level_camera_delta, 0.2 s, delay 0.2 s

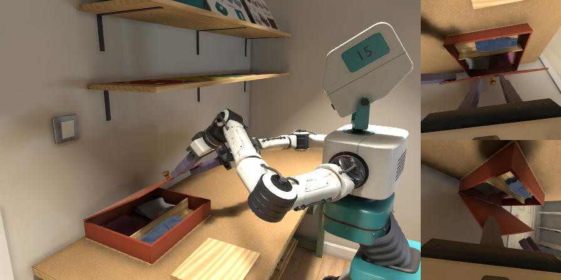R -69 410 1113, -92 32 -20, 21 0 -98, 0. L -102 350 958, -61 71 35, -50 0 -87, 51. Base. Camera 596, 0 25 97, 100 1 0

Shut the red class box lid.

R500500500500500500502 L478488513492500486500 B500500500
